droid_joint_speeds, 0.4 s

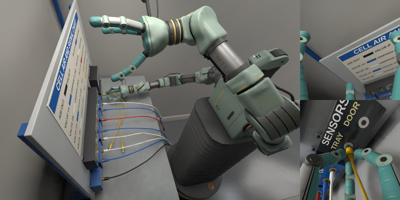R joints 30 43 -28 83 9 -23 -128, 712 -400 921, 99 2 -16, -16 0 -99, 18, tips 0 -17 147, 14 8 147, -15 9 146. L joints 139 11 -95 67 -139 82 -51, 655 40 1536, 98 0 -17, 0 -100 0, 142, tips 0 82 147, 71 -41 147, -71 -41 147. Torso joints 360. Base. Camera 639 403 1732, -19 -65 -74, -98 20 8

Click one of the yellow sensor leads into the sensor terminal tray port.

[-0.01, -0.01, 0.01, -0.01, -0.02, 0.02, 0.00, 0.91, 0.000, 0.012, 0.000, -0.010, -0.004, 0.000, 0.006, -0.004, -0.001, 0.00, 0.00, 0.00, 0.00, 0.00, 0.00, 0.00, 0.00, 0.000, 0.000, 0.000, 0.000, 0.000, 0.000, 0.000, 0.000, 0.000, 0.000, 0.000, 0.000, 0.000]
